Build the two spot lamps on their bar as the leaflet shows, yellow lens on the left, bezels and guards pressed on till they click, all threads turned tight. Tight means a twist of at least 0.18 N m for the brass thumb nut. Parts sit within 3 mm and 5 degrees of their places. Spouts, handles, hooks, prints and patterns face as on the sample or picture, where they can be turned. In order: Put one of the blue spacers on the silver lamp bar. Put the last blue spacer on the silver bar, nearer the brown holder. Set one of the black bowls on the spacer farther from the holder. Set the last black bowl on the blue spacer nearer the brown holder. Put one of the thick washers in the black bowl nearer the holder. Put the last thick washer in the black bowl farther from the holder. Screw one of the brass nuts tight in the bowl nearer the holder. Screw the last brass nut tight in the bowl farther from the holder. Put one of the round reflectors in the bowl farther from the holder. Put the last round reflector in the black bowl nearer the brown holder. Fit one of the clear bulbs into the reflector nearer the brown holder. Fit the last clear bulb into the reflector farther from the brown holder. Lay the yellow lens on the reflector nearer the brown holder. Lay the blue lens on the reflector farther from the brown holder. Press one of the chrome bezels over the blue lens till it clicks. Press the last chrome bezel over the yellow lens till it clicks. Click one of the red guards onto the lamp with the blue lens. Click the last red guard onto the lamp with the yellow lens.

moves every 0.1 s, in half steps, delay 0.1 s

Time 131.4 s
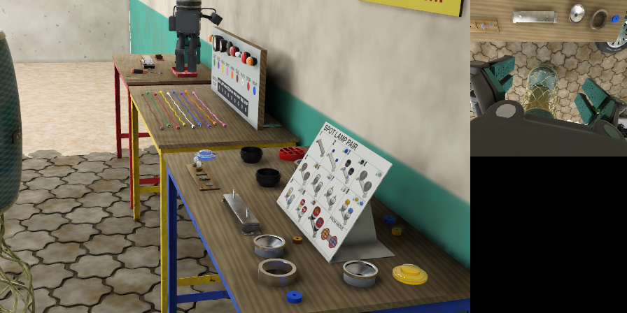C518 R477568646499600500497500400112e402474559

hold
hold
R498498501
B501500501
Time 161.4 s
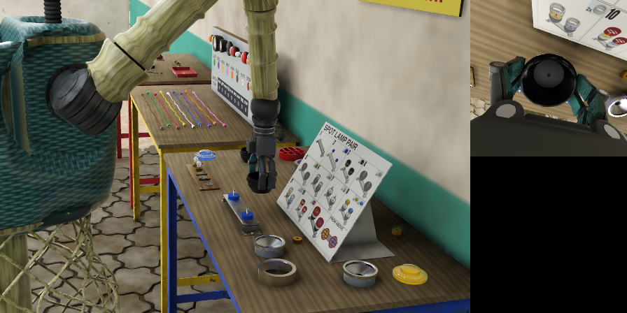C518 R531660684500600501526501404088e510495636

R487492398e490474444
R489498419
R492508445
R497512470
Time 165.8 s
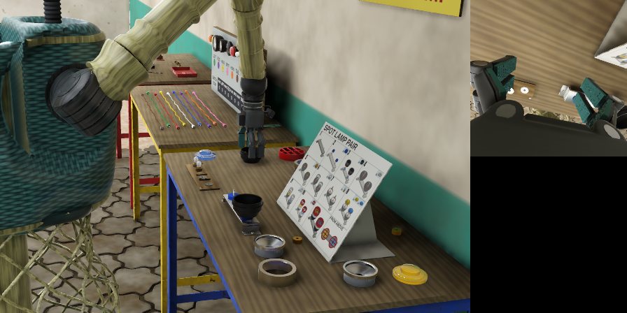C518 R523653738500600499527499404109e503502662

R504518623502502499500e495562574
R504518623e492566573
R505518625e492570573
R505518625e490574572
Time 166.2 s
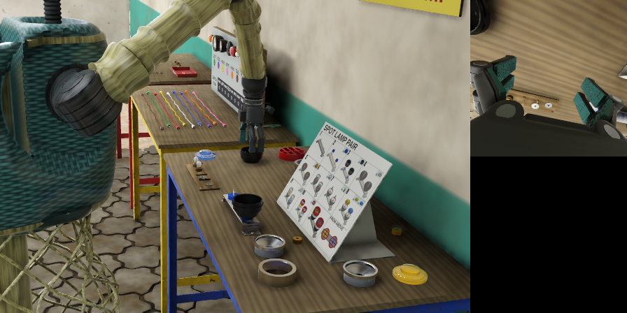C518 R525657765499600499526499403109e503515678

R507518624e485580572
R504518623e495594562
R503518622e507608553
R507520615e505616550
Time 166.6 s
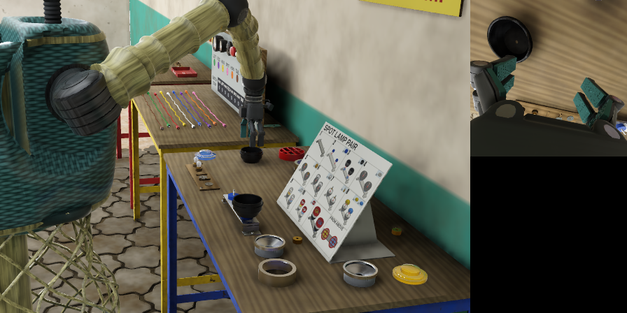C518 R525660792499600499526499403109e501533693

R507522599e495610549
R505524579e490598540
R501524552e490572528
R503524526e494544515
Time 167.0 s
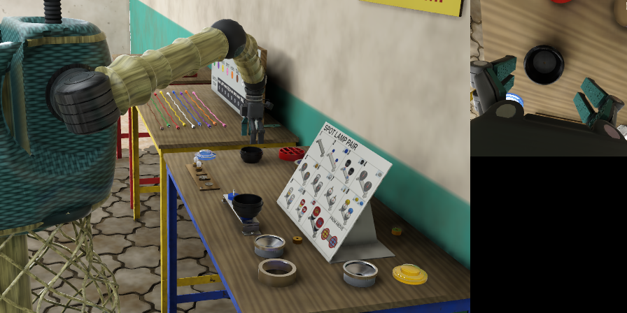C518 R526664811499600499526499403109e500557703

R503516510
hold
hold
hold
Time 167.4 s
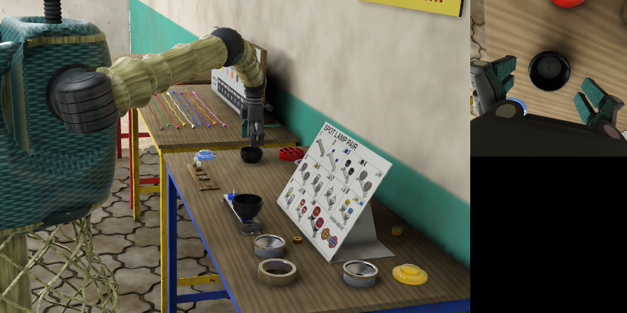C518 R526667813500600500526500404109e499563705

hold
hold
R502500499
hold
R502500499
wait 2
R500514500
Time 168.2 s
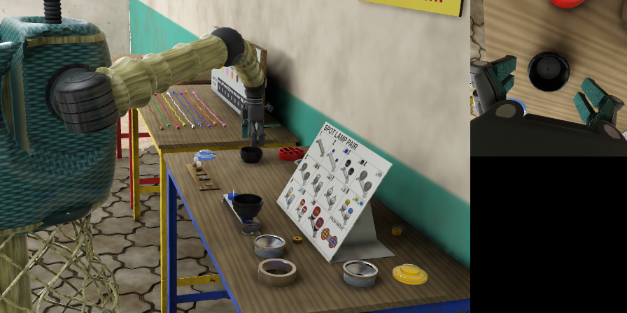C518 R527667813500600500526500404109e500563705

R497530499
R496544497
R497546499e507536501
R497538499e511536496
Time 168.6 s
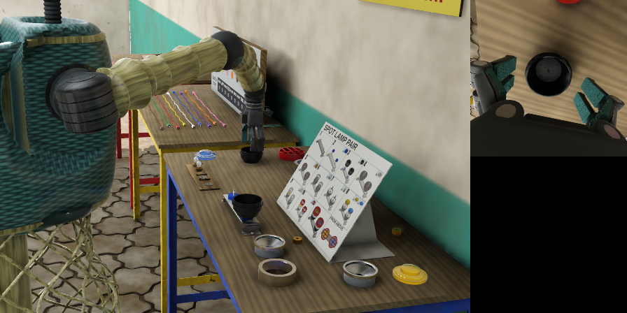C518 R527672813500600500526500404109e500566706

R499526498e509528500
R500512500e503512498
Re502504499
hold
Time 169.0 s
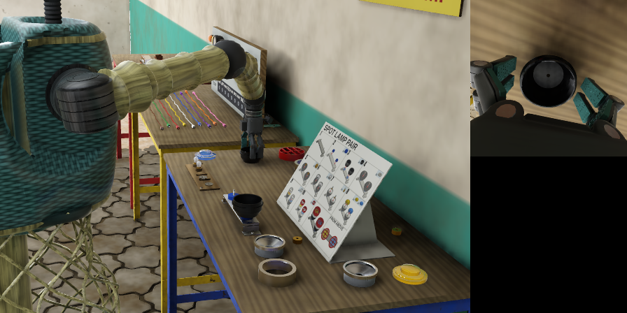C518 R526679813500600500526500404109e501572705

R500500500499500498476
hold
hold
hold
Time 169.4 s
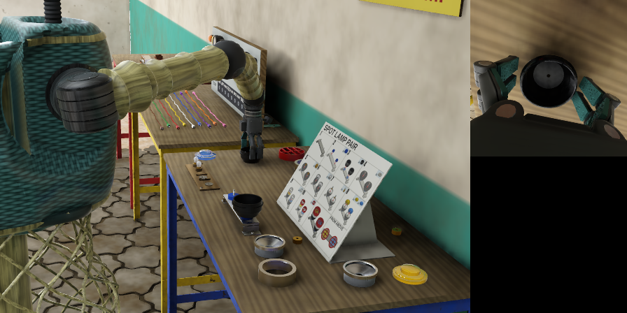C518 R526679813500600499526499404095e501572706

hold
hold
R500480496501500502496
R500460484
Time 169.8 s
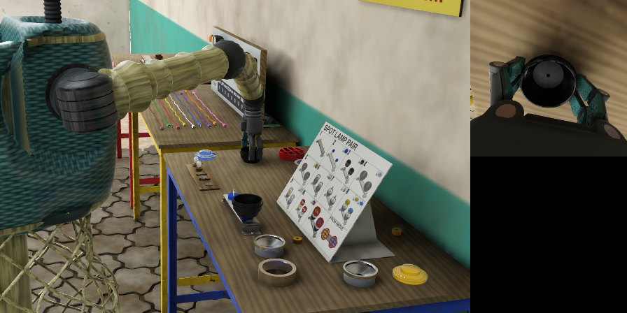C518 R526679813500600499526499404088e501572706

R496448452
R492450420500500500500e542398440
R492458395e550394422
R490472380
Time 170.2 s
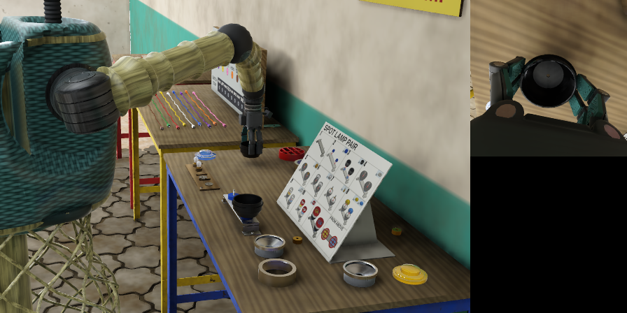C518 R526670804501600500526500403088e506557698

R490482375
R489486373e533420420
R489486373e528426418
R491486372e522430419
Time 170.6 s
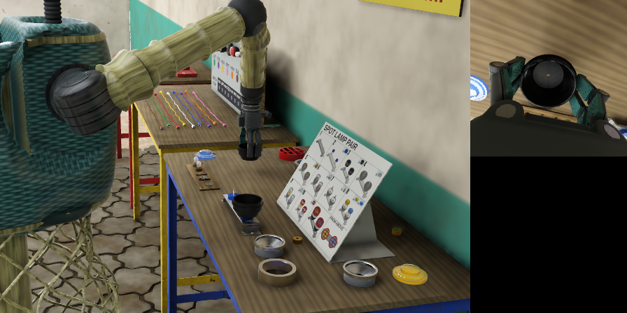C518 R524665778501600501526500403088e514536680

R491486372498500501500e517434420
R490484375
R490486375
R489486373e508444420
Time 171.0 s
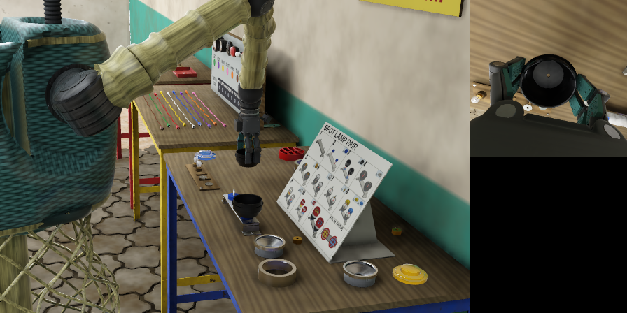C518 R522662751501600501526501403088e518521663

R491486372e509450417
R492486374499498503500e503450418
R491488377e498454423
R490490382498500501500e496458427
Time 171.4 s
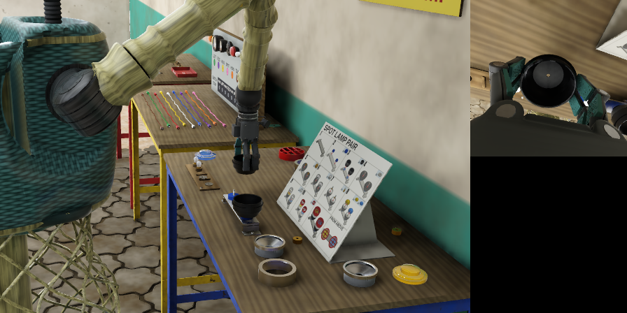C518 R520659724500600501526501403088e518509646

R491496397e494468439
R495502416e496478456
R497510445e499490478
R497514470
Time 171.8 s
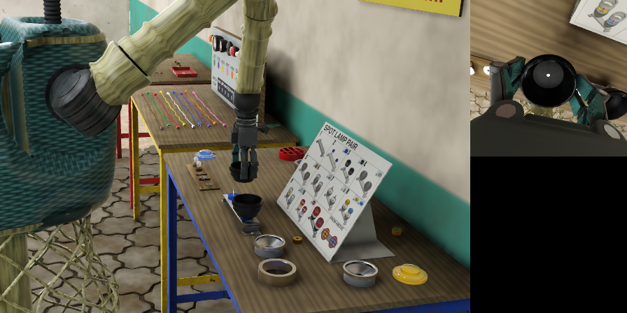C518 R518658702500600501526501403088e517501633

R499512489
R501504497
hold
hold
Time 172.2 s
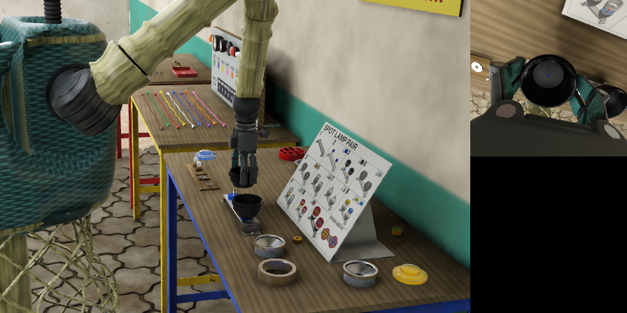C518 R518661698500600500526500403088e517501633

hold
hold
R498500501
R497500502
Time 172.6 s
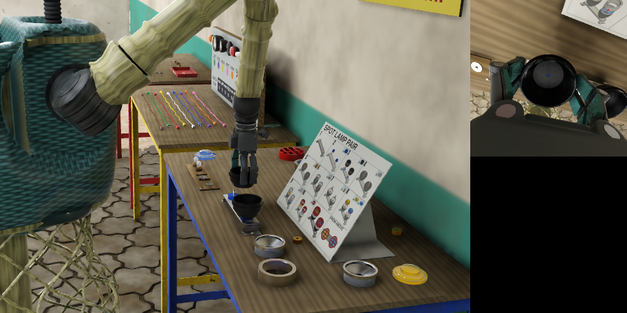C518 R518661697500600500526500403088e517501633

hold
hold
hold
R485502494
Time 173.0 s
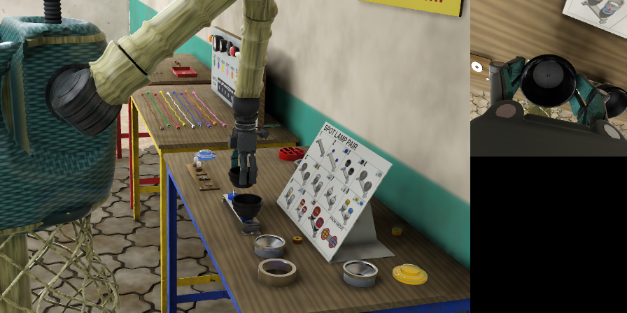C518 R517661698500600500526500403088e517501633

R470504491
R467508491
R473514492
R484520495
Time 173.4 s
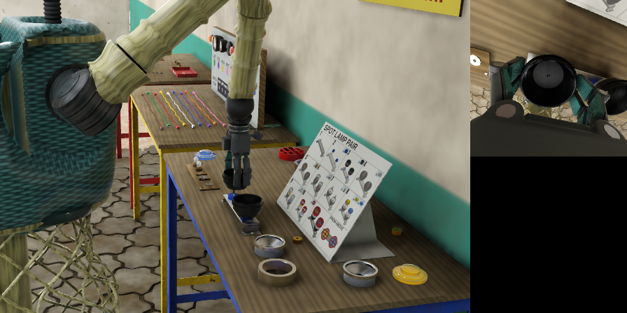C518 R512662696500600500526500403088e514499637

R495524498e507514517
R499524498e510518513
R499522498e505514518
R498514501e499506514
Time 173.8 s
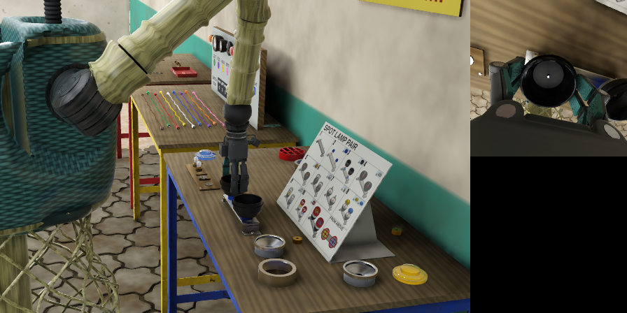C518 R511667695500600500526500403088e514501641

Re498502505
R500498500
hold
hold
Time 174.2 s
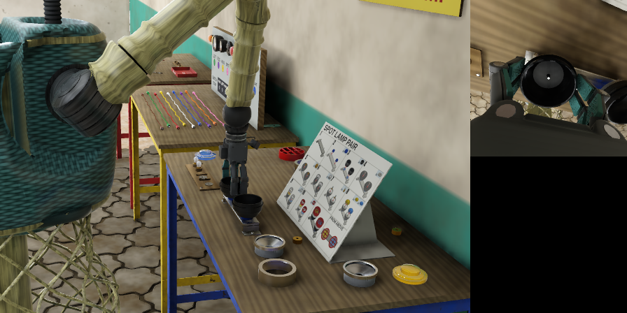C518 R511668696500600500526500403088e514502643

hold
R498500501500500500512
hold
hold
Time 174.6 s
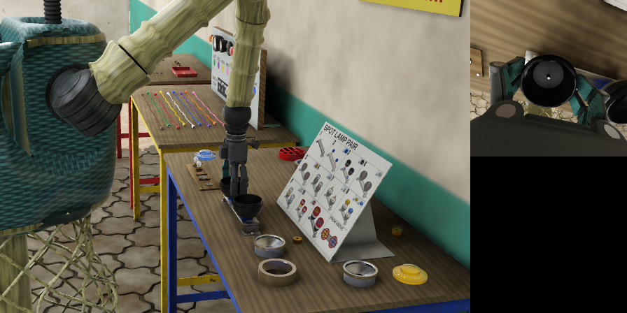C518 R511669696500600500526500403092e514502643

hold
R500488500
R501468502
R494444510
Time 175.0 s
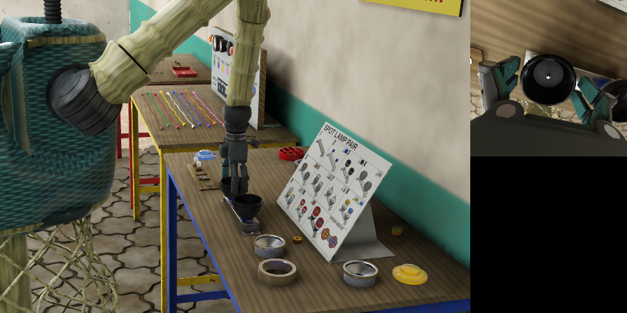C518 R511667696500600500526500403100e514502642

R486424524
R474430551e482474480
R458458581e484494529
R448496600498500501460e481512577
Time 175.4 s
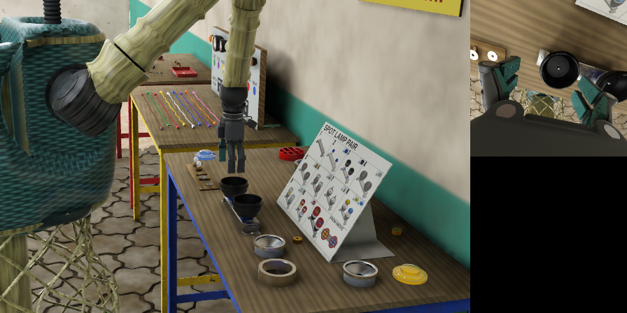C518 R508654701500600501526501403100e510495635

R446524608498500501460e480528605
R445544606500500500460e480540612
R448554600503500501460
R455560584503500501478
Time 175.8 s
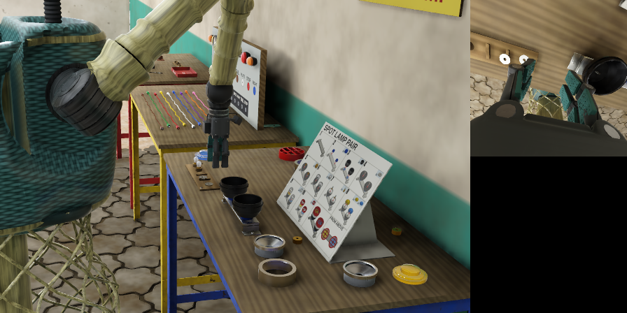C518 R495658726500600499526499403053e506500655

R465560565
R478554542e488542561
R489542522
R497526506
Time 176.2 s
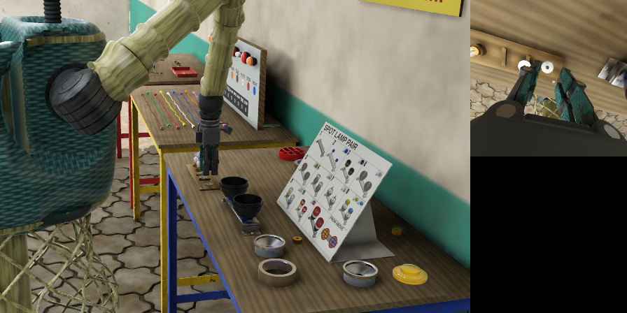C518 R489669738500600499526500403037e502510674

hold
hold
hold
hold
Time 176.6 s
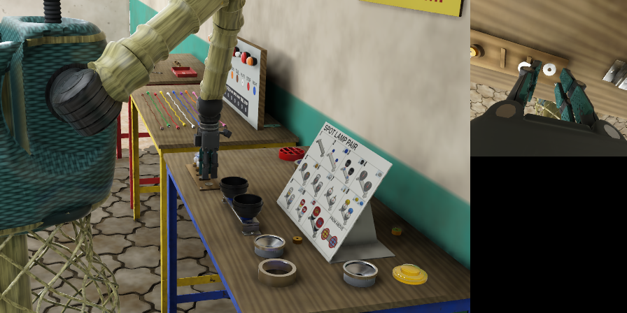C518 R488673739500600500526500403037e502512676

hold
hold
R501500497
hold
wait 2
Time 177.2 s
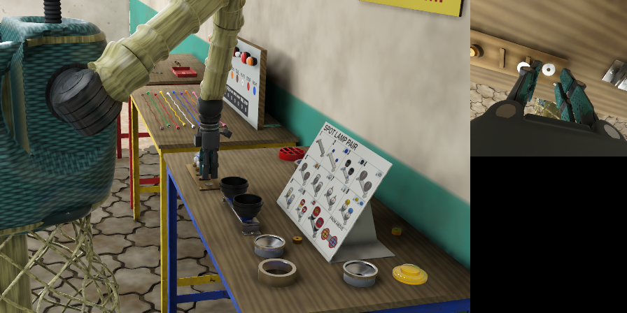C518 R489673739500600500526500403037e502512676

R504516503498500501497
R506532503
R504536503500500500500
R500528500
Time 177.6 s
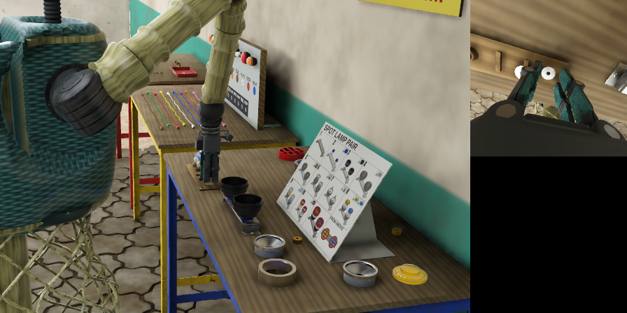C518 R490677739499600500526500403034e503515678

R498514501
hold
hold
R500500500500500500488
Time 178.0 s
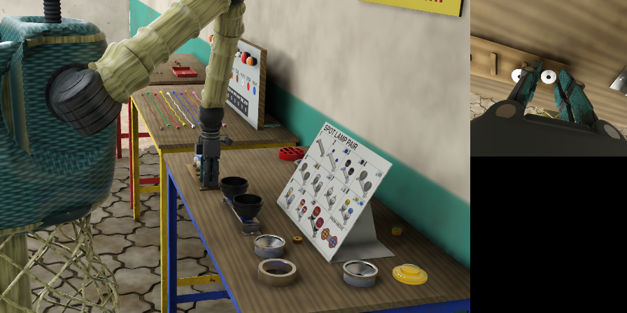C518 R490680739500600500526500403034e502517681

hold
hold
hold
hold
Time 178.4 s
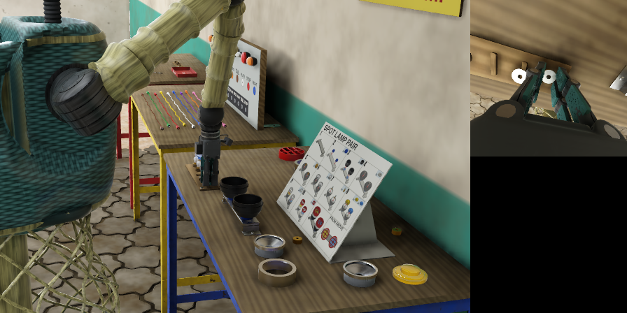C518 R489680739500600500526500403022e502517681

hold
R500502500500500500510
hold
hold
hold
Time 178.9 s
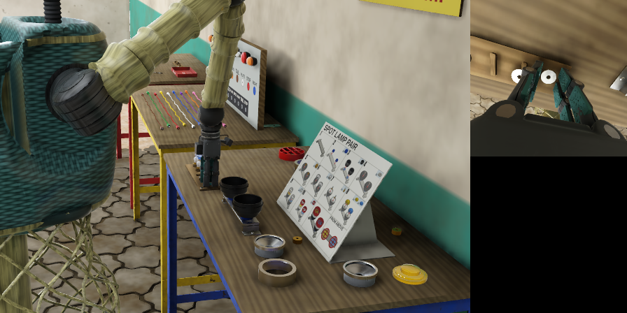C518 R490680739500600500526500403032e502517681

hold
R500502500
R500504500500500500490
hold
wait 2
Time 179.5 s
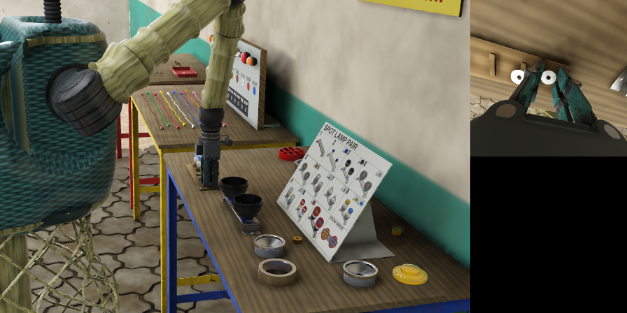C518 R490680739500600500526500403025e502518681

hold
R500502500500500500497
R500502500500500500497
R500502500500500500497
R500502500500500500497
R500492500500500500497e506498490
R502474499500500500497e506486478
R508452486500500500497e508468461
R517434465500500500497e514452439
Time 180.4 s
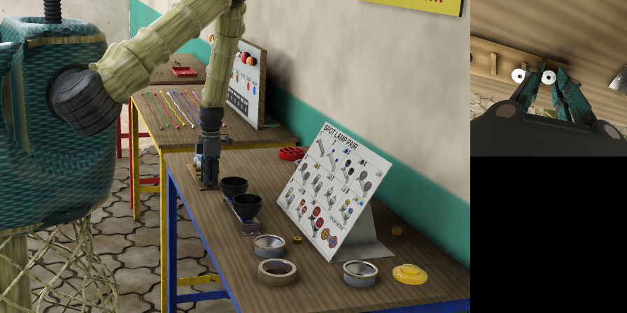C518 R490678739500600500526500403025e502517679

R530430442500500500497e519446419
R541434425500500500497e523444405
R546440413500500500497e525450397
R548446409500500500497e525456392
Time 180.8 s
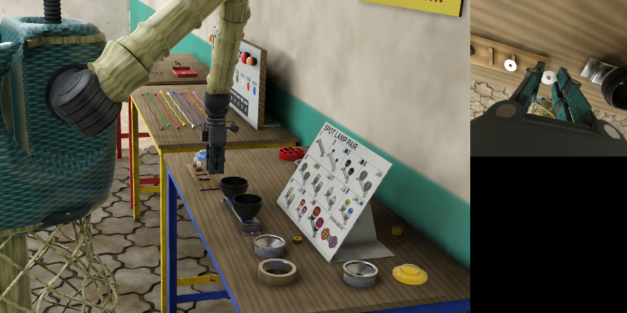C518 R496664728500600500526500403025e506505663

R549460407500500500497e524466395
R551474406498500501497e524476402
R545490416e520488420
R537508431e517498447
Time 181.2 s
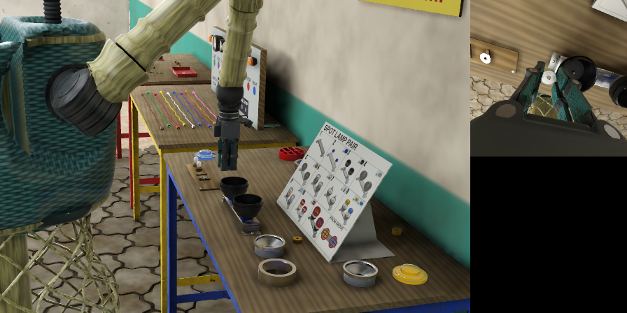C518 R506655708500600501526501404025e510497640

R526520451e512504477
R515522473e509506500
R506518490e503506510
R501508497499500498497e499502507
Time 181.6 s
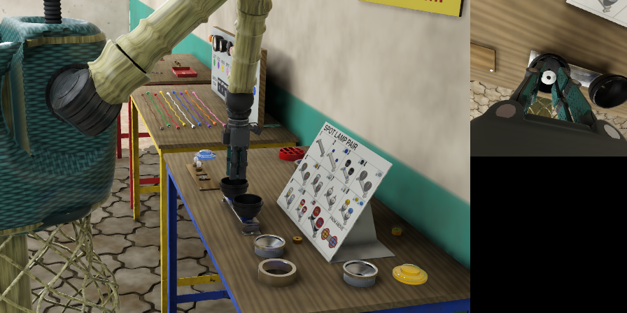C518 R512658696499600500526500403025e514498633

R500502500499500498497e499500503
R500498500500500500497e498498501
R498500501500500500497
R498500501500500500497
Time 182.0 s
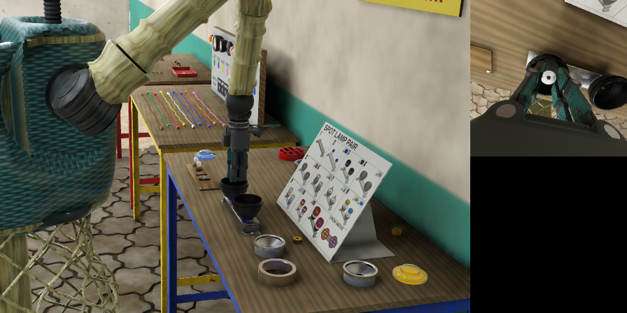C518 R512659696500600500526500403025e514498634

R498500501500500500497
R500500500500500500497
R500500500500500500497
R500500500500500500497
